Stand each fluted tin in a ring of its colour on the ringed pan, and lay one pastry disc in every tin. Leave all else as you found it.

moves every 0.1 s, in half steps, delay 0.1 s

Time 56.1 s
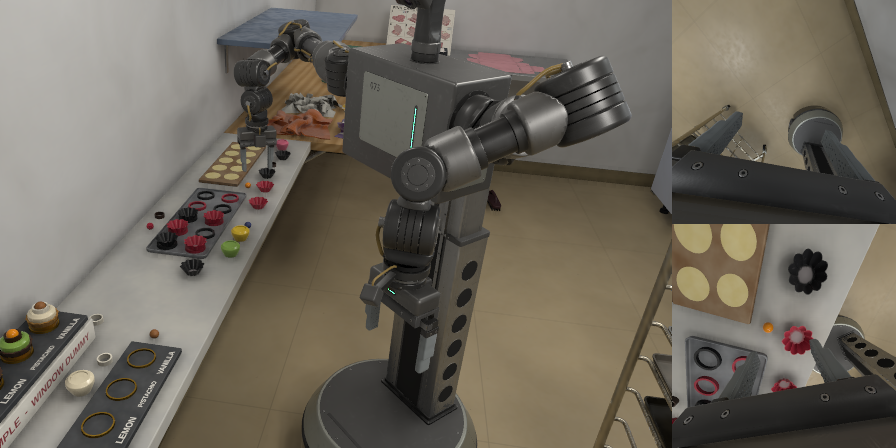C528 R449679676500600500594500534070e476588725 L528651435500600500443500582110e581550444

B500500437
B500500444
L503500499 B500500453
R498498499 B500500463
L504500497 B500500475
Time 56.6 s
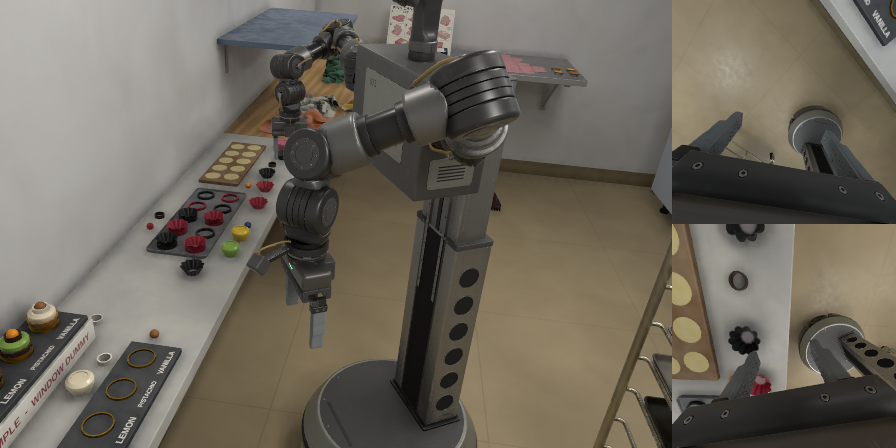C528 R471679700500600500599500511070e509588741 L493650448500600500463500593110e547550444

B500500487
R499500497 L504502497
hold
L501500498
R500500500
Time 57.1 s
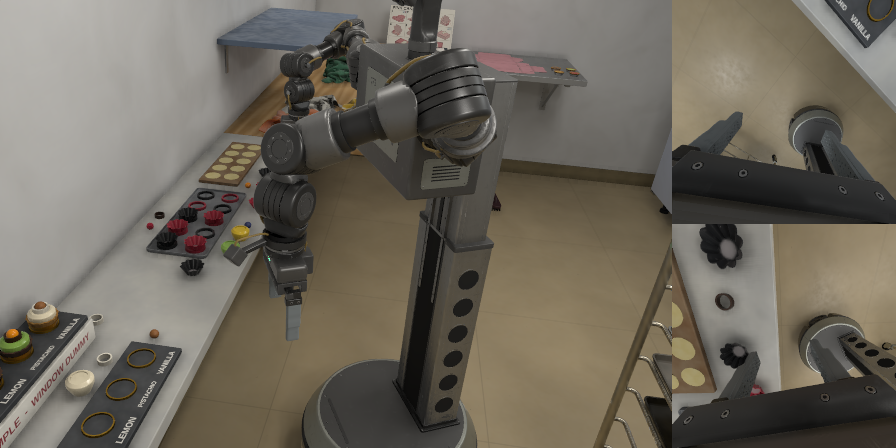C528 R476679704500600500600500507070e515588744 L486651451500600500468500595110e540550445

hold
hold
hold
R493500519
R482502542e512484499
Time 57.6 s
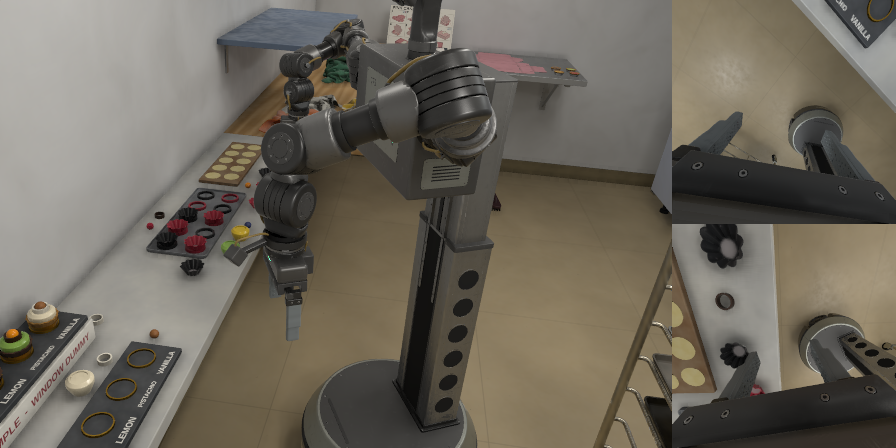C528 R476679704500600500600500507070e515588744 L486651451500600500468500595110e540550445

R472502568
R466504584
R462504593
R462506593
R461508590
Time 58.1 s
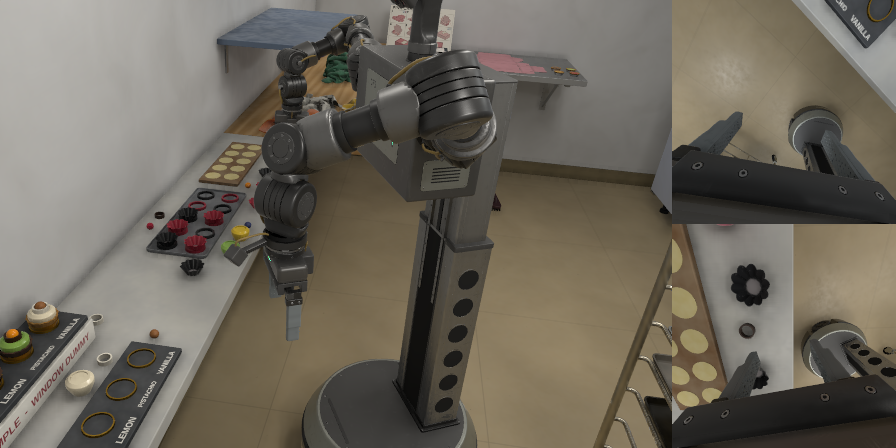C528 R469680720500600500600500507070e519585744 L486650451500600500468500595110e540551445

R465510581
R473512565e487510500
R482512547
R491508524
hold
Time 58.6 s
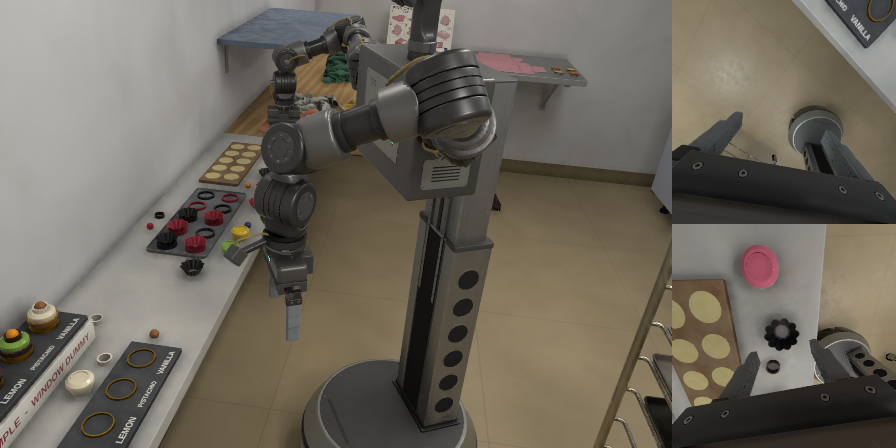C528 R461682739500600499600500507070e516586744 L486650451500600500468500595110e540550445

hold
R498498499
hold
R500500500
R502512501
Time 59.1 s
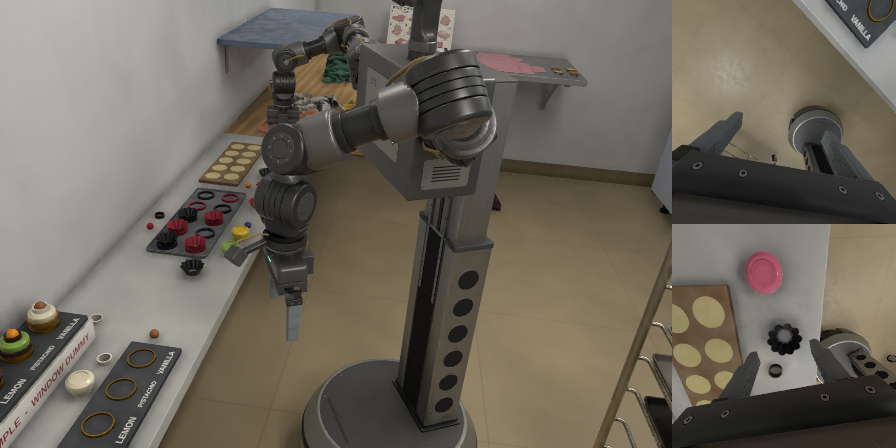C528 R461682740500600500600500507070e515587744 L486651451500600500468500595110e540550445

R502534501
R502546501
R500544500
R500532500
R500522500
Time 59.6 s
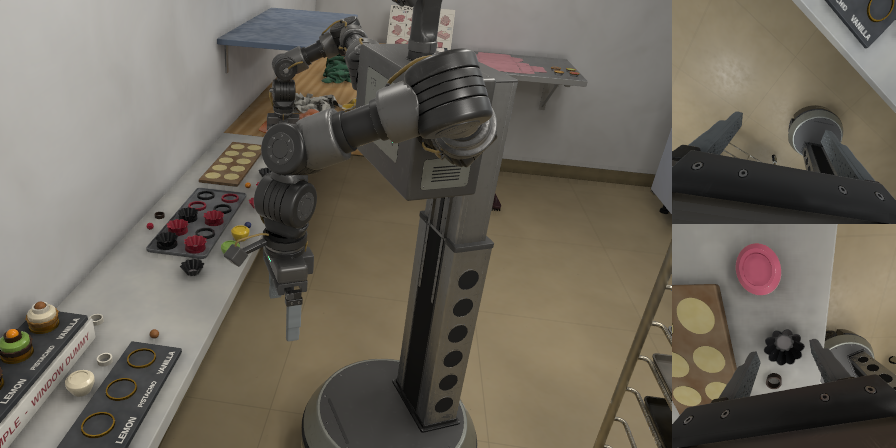C528 R461690740500600500600500507070e512588743 L486651451500600500468500595110e540550445

R500514500500500500480
hold
R500502500
hold
hold
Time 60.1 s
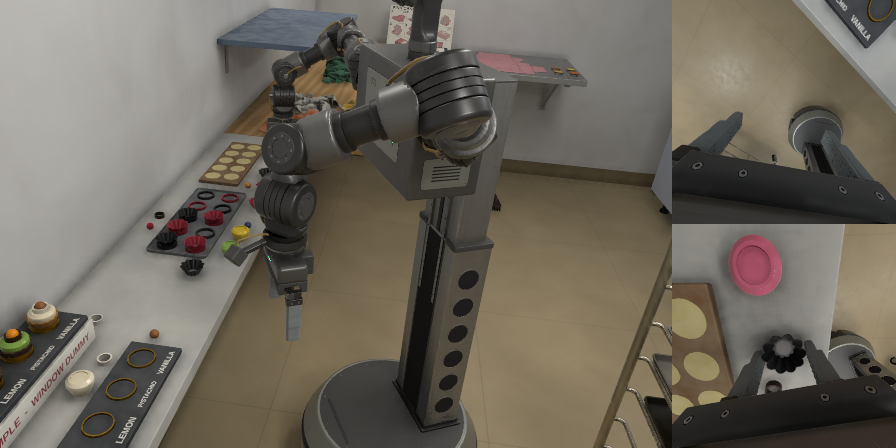C528 R461694740500600500600500507056e511588743 L486651451500600500468500595110e540550445

hold
R500502500500500500490
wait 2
R500472500
R496444494
R482428467
R466434437
R449454411
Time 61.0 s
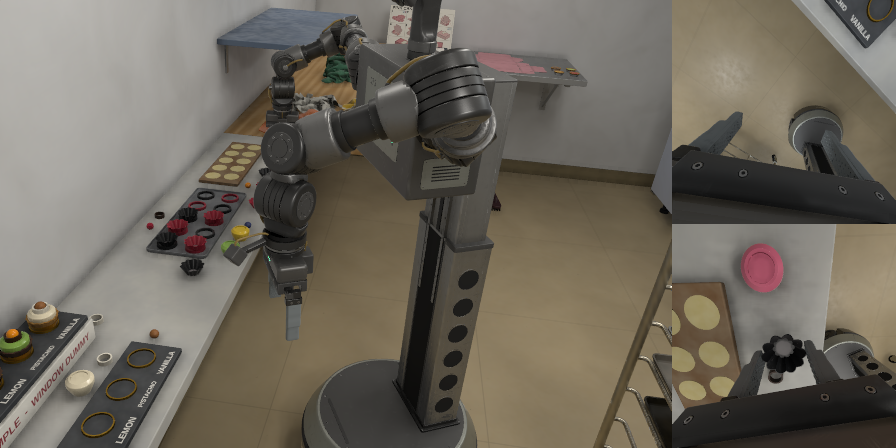C528 R460685738500600500600500506056e513587743 L486650451500600500468500595110e540550445

R439480400
R435496395
R436500394
R439500395
R440500394
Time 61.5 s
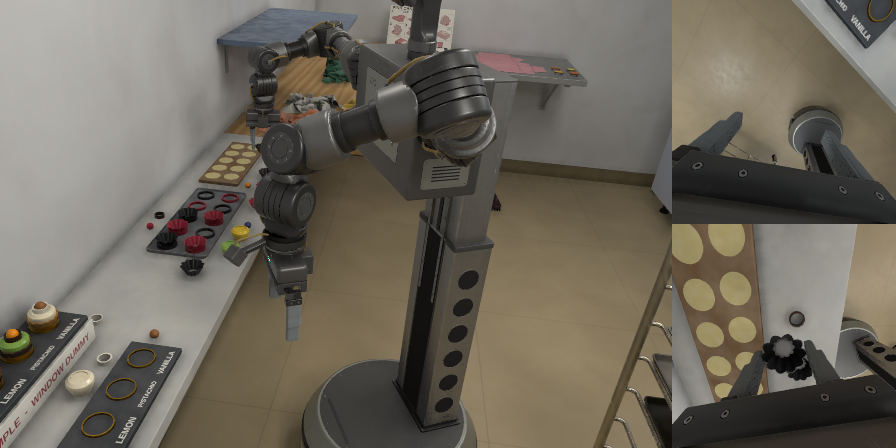C528 R445679713500600500600500507056e496591740 L486651451500600500468500595110e540550445

R440500394
R438500393e400516445
R438500395e401500439
R438500395e401488430
R438498395e404482423
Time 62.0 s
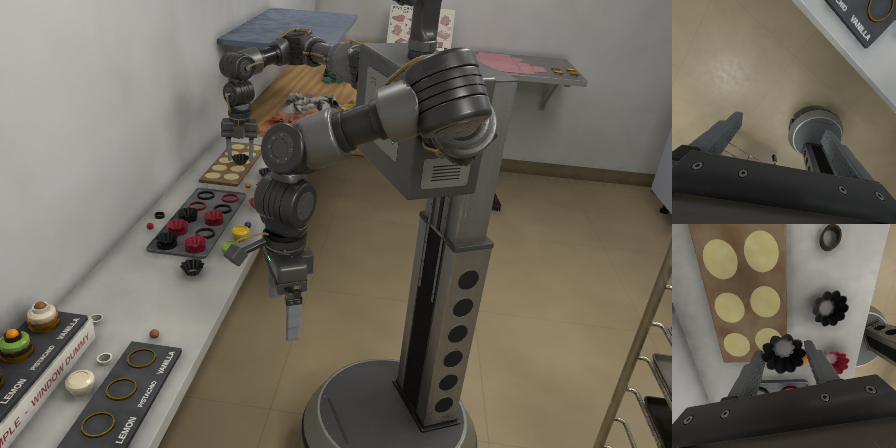C528 R430679687500600500600500507056e471595727 L486650451500600500468500595110e540550445

R439500395e412474415
R440506398e416468411
R444514404e427484412
R455520423e445498425
R471522446
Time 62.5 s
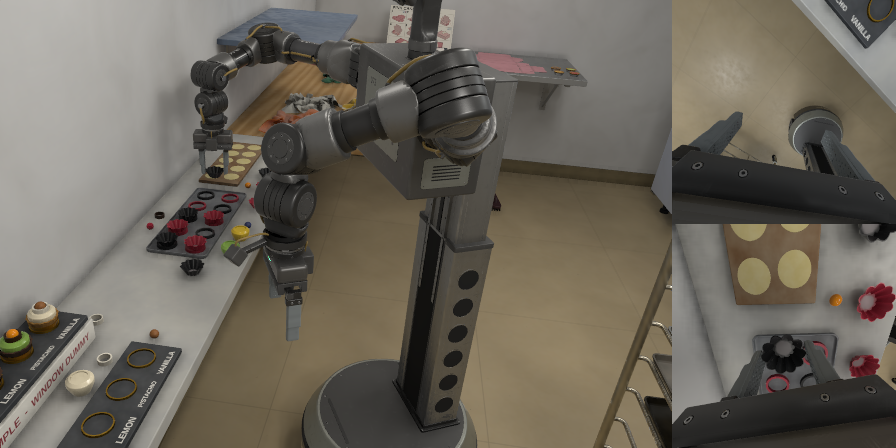C528 R414680661500600500600500507056e448590705 L486651451500600500468500595110e540550445

R484514473
hold
R500500500
hold
hold
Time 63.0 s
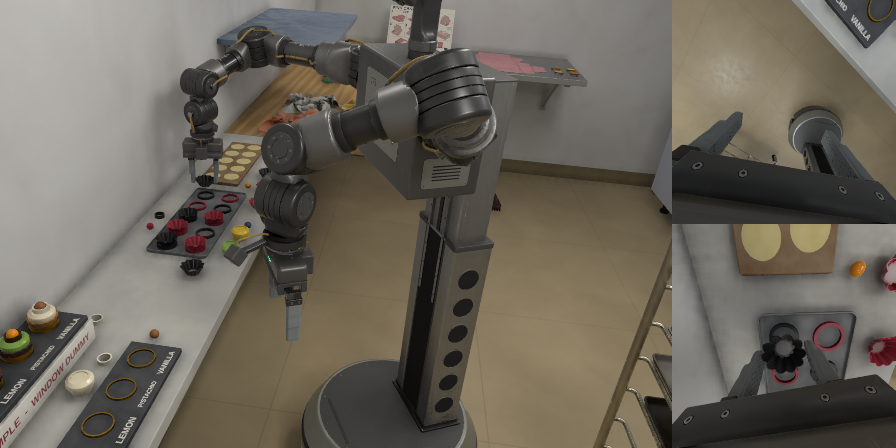C528 R410683653500600500600500507056e444591698 L486650451500600500468500595110e540550445

R500520500
R502538501
R502544501
R500532500
R502520501
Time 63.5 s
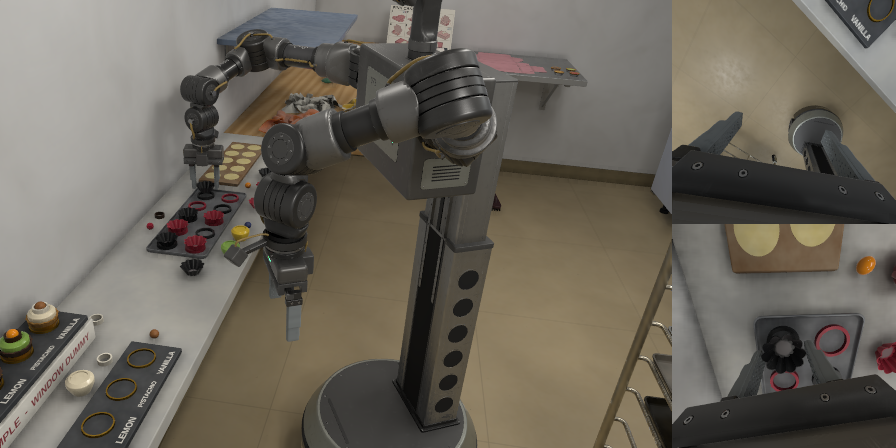C528 R410689653500600500600500507056e443594697 L486651451500600500468500595110e540550445

R502512501500500500510
R500506500500500500508
R500504500
hold
hold
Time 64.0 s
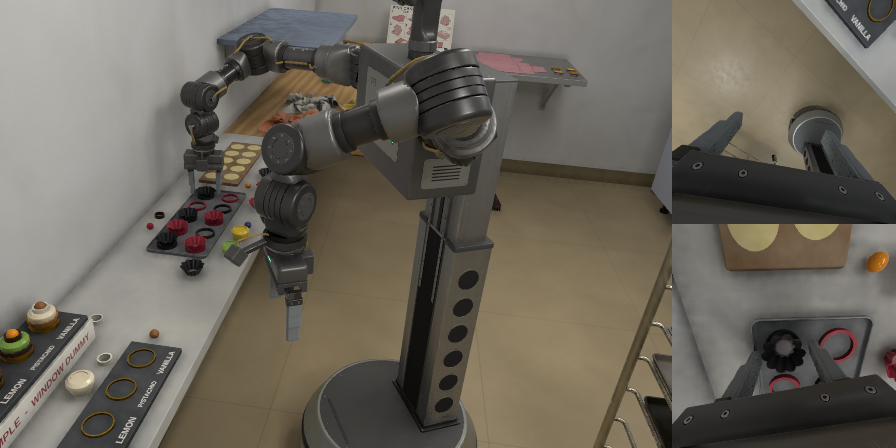C528 R410692653500600500600500507064e443596696 L486651451500600500468500595110e540550445

hold
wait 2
R502474501
R507450503
R533440514500496500500
R565446527500492500507
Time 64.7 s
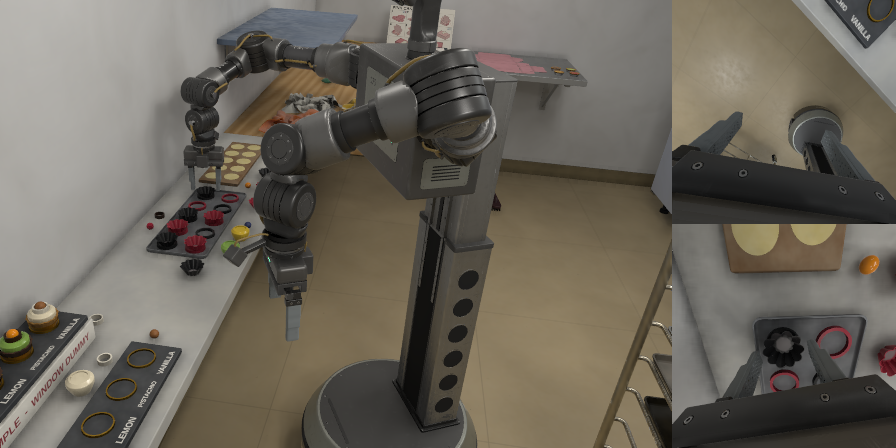C528 R411688654500600500600500507064e444594698 L486651451500600500468500595110e540550445

R588464538500488500500
R597482542500484500500e551488569
R601496544500482500500
R601502544499480497500
R597506542499482497500
